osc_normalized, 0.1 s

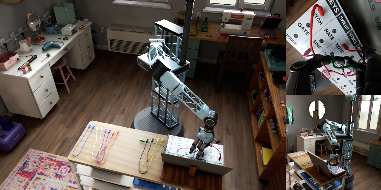R 234 765 83, 6 4 -100, 100 -2 6, 5, tips 0 -16 157, 30 94 177, 0 12 160, -30 94 176. Base. Camera 1189 1318 1410, -46 -62 -63, -80 60 0

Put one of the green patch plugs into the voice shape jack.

[0.000, 0.000, -0.016, 0.000, 0.000, 0.000, 1.00, 0.000, 0.000, 0.000, 0.000, 0.000, 0.000, 0.000, 0.000, 0.000, 0.000, 0.000, 0.000, 0.000, 0.000, 0.000]
